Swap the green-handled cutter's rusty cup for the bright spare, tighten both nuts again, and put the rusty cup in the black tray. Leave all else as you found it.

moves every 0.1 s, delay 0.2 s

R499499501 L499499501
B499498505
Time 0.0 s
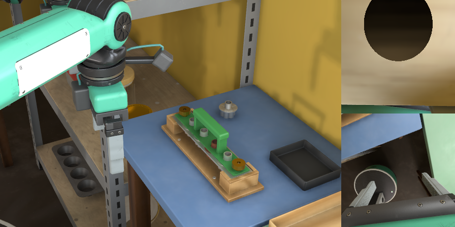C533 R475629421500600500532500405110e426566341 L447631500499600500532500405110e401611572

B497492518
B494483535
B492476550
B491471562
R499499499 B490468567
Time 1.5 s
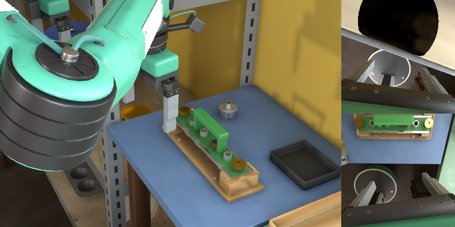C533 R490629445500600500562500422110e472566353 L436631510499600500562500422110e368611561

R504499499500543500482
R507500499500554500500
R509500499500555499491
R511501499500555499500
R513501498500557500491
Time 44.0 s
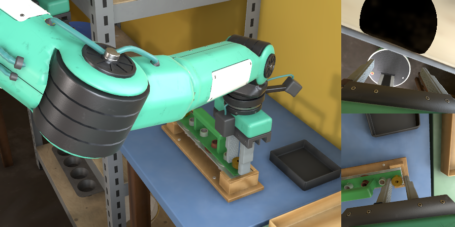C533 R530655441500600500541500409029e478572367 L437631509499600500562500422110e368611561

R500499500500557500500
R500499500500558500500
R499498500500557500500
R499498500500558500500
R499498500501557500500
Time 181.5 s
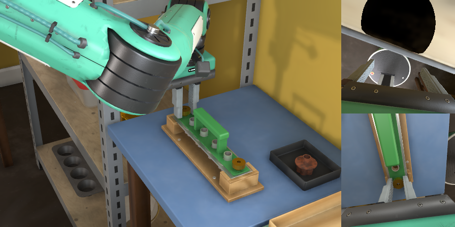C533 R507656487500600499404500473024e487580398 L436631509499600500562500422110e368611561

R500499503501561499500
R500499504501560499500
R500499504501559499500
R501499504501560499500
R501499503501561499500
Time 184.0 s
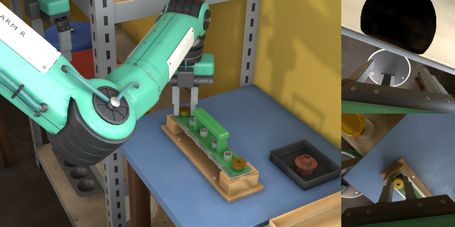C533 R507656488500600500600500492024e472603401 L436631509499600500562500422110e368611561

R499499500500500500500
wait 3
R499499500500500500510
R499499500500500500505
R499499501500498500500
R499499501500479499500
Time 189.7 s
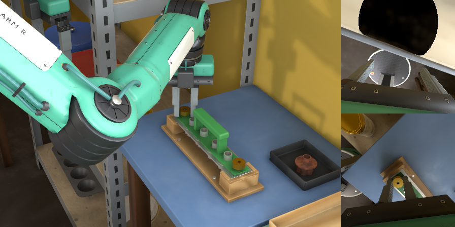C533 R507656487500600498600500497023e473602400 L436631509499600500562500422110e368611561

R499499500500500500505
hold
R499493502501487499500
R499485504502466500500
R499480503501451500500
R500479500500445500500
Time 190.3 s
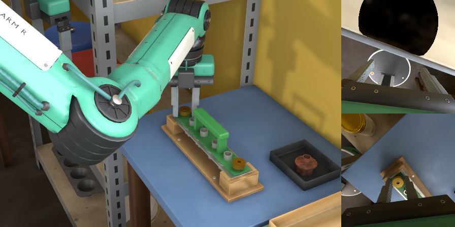C533 R507654487500600499599500511028e475600399 L437631509499600500562500422110e368611561

R502477495500443500500
R504474489500443500500
R507474482500441500500
R510477477500440500500
R513483473500440500500
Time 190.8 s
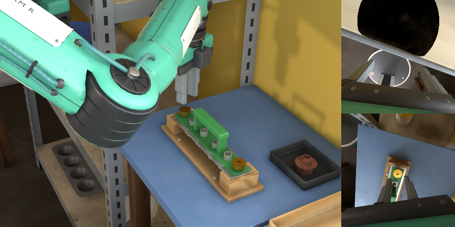C533 R509643485500600500543500590028e482587393 L437631509499600500562500422110e368611561

R513488471499440500500
R514492470500440500500
R515496469500439500500
R515500469500439500500
R515503469500438500500
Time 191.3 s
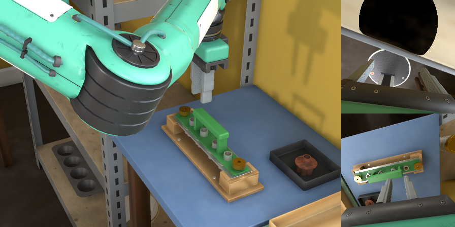C533 R516636470500600500439500579028e484574380 L436631509499600500562500422110e368611561

R514506470500439500500
R514508471500440499500
R514511471500440499500
R513514472500440500500
R511515476500441500500
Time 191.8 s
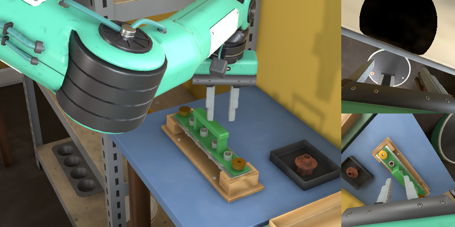C533 R524640454500600500402500481028e483567370 L436631509499600500562500422110e368611561

R509515480500443499500
R507512485500444499500
R505509489499445499500
R503505494499459499500
R500502497500481500500
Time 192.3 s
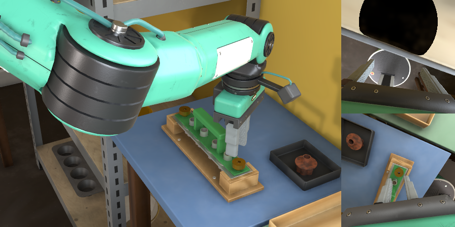C533 R530648444500600500468500405028e481565367 L436631509499600500562500422110e368611561

hold
R498498500500500500500
hold
R499501501500494500500
R499505502500485500500
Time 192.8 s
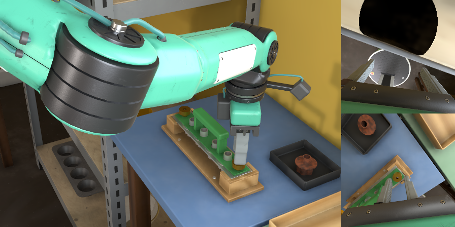C533 R530649442500600500495500400028e481565367 L436631509499600500562500422110e368611561

R498508502500485500500
R499510501
R499509500
R499506500
R499503500
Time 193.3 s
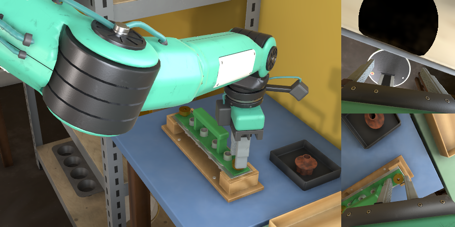C533 R531653443500600500511500401028e481567368 L436631509499600500562500422110e368611561

R499501500500499499484
hold
R498499501500500500500
hold
hold
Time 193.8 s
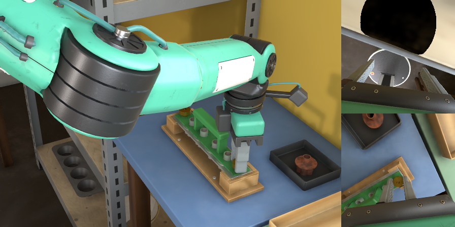C533 R531655443500600500511500401023e481567368 L436631509499600500562500422110e368611561

hold
R498499501500524500500
R498499501500548500500
R498499501500558500500
R498499501501560500500
R498499501501560500500e500502501
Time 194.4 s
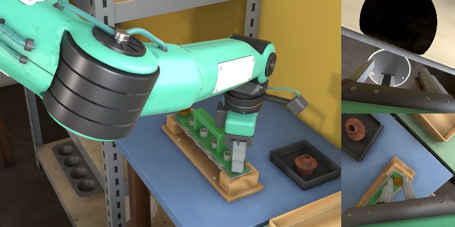C533 R531655443500600500459500409022e481569369 L436631509499600500562500422110e368611561

R498499501501560500500
R498499501501560500500
R498499501501560500500
R498499501501560500500
R498499501501559500500
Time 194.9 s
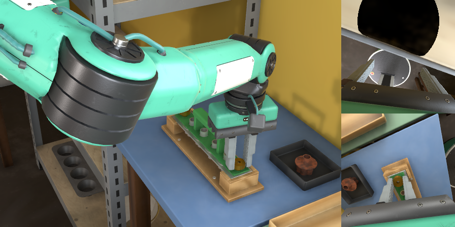C533 R531655443500600500400500495022e480570368 L437631509499600500562500422110e368611561

R498499501501559500500
R498499501501560500500
R498499501501561500500
R498499501501560500500
R498498502500559500500
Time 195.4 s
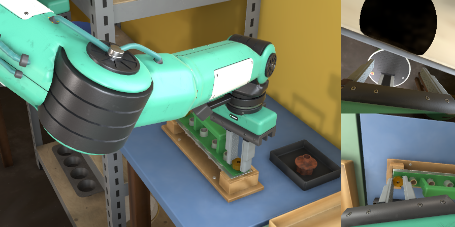C533 R531655443500600500449500586022e479573368 L437631509499600500562500422110e368611561

R498498502501560500500
R498499502501560500500
R498498502501559500500
R498498502501555500500
R498498502501549500500
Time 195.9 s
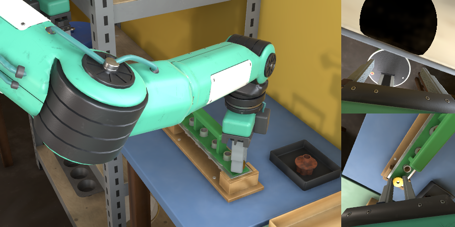C533 R531655442500600499550500586022e478576368 L437631509499600500562500422110e368611561

R498498502501540500500
R498498502501532500500
R498498503501520500500
hold
hold
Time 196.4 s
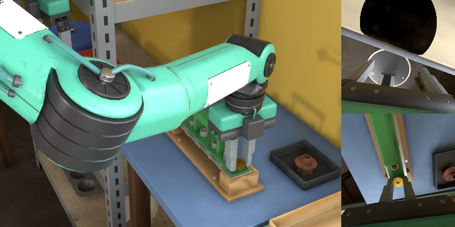C533 R531655442500600499592500538022e477578368 L437631509499600500562500422110e368611561

R498498502
R499498500500500500500
hold
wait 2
R498498501500500500510
R498498501500500500506
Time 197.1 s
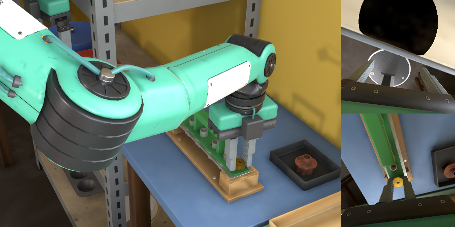C533 R531655442500600499593500537022e477578369 L436631509499600500562500422110e368611561

hold
R499493500501497500500
R499484502501492500500
R497472504500484500500
R494462508500476500500
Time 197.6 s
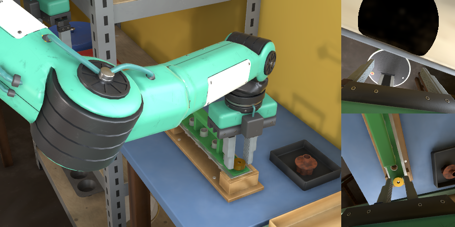C533 R531652443500600500591500542028e477577368 L437631509499600500562500422110e368611561

R488457519500469500500
R482459532500464500500
R475471544500460500500
R472485550500459500500
R471500551499460500500
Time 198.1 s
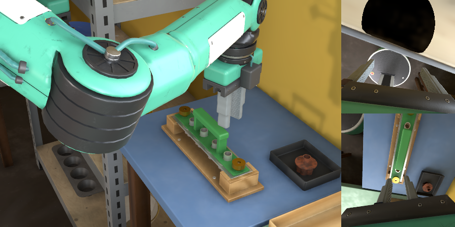C533 R524633456500600500552500585028e481573372 L436631509499600500562500422110e368611561

R472511552500460500500
R473523549500464500500
R476530543500469500500
R481529533500477500500
R486524523500485500500
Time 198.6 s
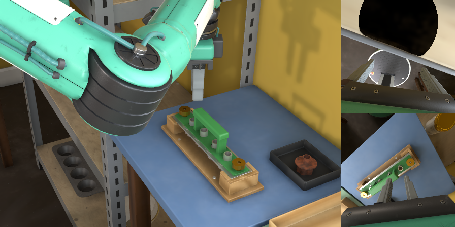C533 R510641482500600500487500599028e485582391 L436631509499600500562500422110e368611561

R492515512501493499500
hold
R499499500500500500500
R499498500500500500500
R499499501
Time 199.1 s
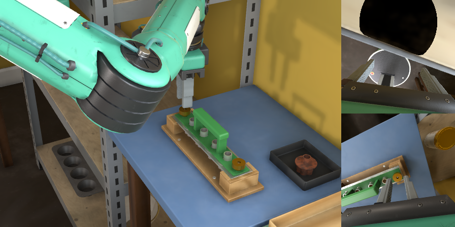C533 R507648488500600500473500596028e484586397 L436631509499600500562500422110e368611561

R499504500
R499509499500499500500
R499512499
R499511499
R499509500
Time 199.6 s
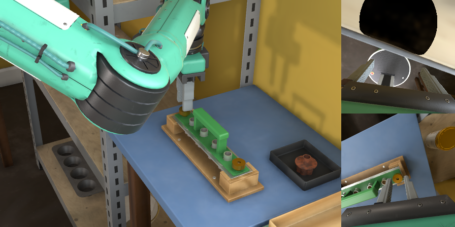C533 R507652488500600500472500596028e484587397 L436631509499600500562500422110e368611561

R499506500
R499503500
hold
hold
R499498500500500500484
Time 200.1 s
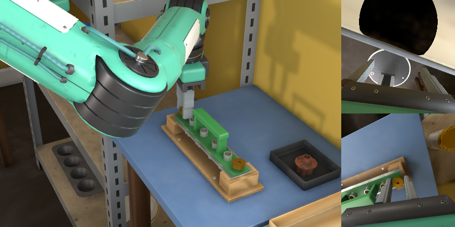C533 R507655488500600500472500596028e483588397 L436631509499600500562500422110e368611561

hold
hold
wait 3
R498498500500513500500
R498498500500525500500
R498498501500530500500
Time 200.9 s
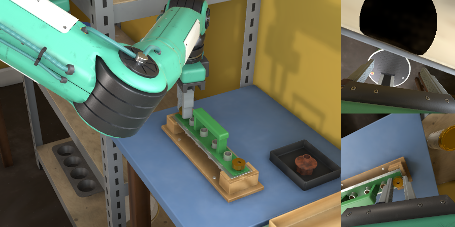C533 R507655488500600500474500596023e483588397 L437631509499600500562500422110e368611561

R499499500500500500500
hold
hold
hold
hold
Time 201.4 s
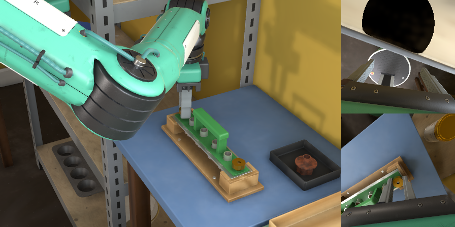C533 R507655488500600500490500599022e482589397 L436631509499600500562500422110e368611561

R499498500500501500500
R498498500500509499500
R498498500500519499500
R498498500500522500500
R498498500500520500500
R498498500500513500500
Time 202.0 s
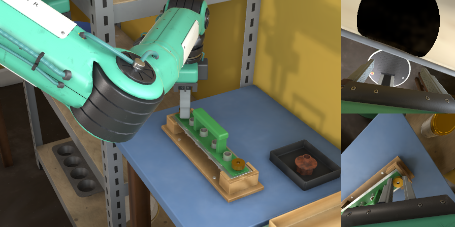C533 R507655488500600500509500600022e481590397 L437631509499600500562500422110e368611561

hold
hold
R499498500500501500510
R499498500500501500506
hold
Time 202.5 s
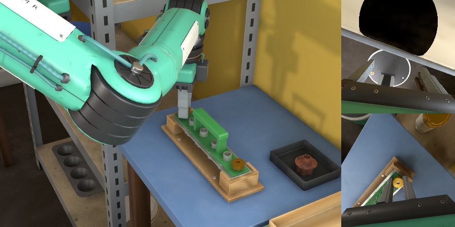C533 R507655487500600500520500598028e481591397 L437631509499600500562500422110e368611561

hold
hold
R498495500
R498490500
R499485500
R499483499500500500510
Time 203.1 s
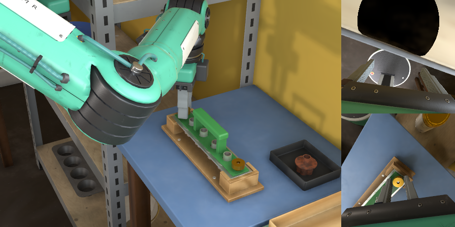C533 R506654487500600500520500598028e481590397 L437631509499600500562500422110e368611561

R499478491
R500474481500500500514
R502474464
R504476450500500500510
R504481442
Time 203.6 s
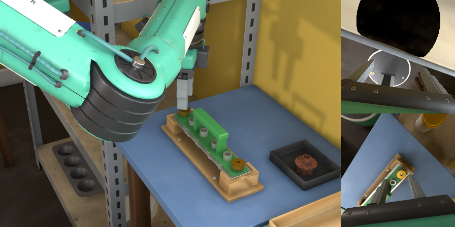C533 R507643482500600500520500598048e482584388 L437631509499600500562500422110e368611561

R504485441500500500510
R504488441
R505489439
R505491440
R505492442
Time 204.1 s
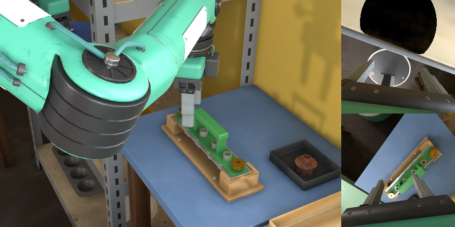C533 R510635451501600500520500598068e476568361 L436631509499600500562500422110e368611561

R503494453
R502496466
R500498482
hold
R499499500
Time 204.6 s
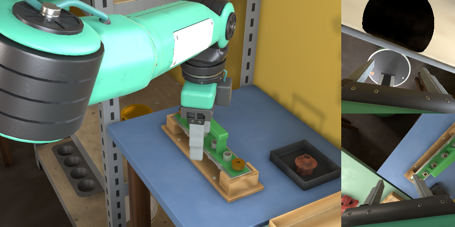C533 R512633427500600500520500598068e470551346 L436631509499600500562500422110e368611561

hold
hold
hold
hold
hold
